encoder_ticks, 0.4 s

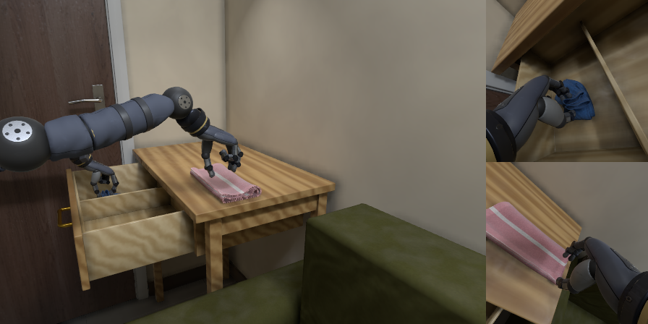R joints 59 18 -38 57 34 -60 12, 763 -195 886, 10 2 -99, 98 15 10, 46, tips 15 16 124, 24 77 125, 6 78 125, -10 40 66, -21 39 60. L joints -3 17 -5 106 1 -70 28, 472 288 691, -5 -1 -100, -96 -29 5, 26, tips 15 -28 124, 24 -69 125, 6 -69 125, -10 -41 62, -22 -40 56. Torso joints 672. Base. Camera 469 -963 1144, 40 87 -28, 91 -42 0
2714,2254,1616,2696,2431,1367,2183,46,15,16,124,24,77,125,6,78,125,-10,40,66,-21,39,60,2011,2239,1990,3249,2059,1255,2362,26,15,-28,124,24,-69,125,6,-69,125,-10,-41,62,-22,-40,56,672,0,0,2048

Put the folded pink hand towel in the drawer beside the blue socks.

2709,2252,1615,2687,2429,1378,2181,46,15,16,124,24,77,125,6,78,125,-10,41,66,-21,39,60,1976,2245,2001,3378,2062,1159,2363,36,15,-21,124,24,-72,125,6,-72,125,-10,-41,64,-22,-39,59,672,0,0,2048
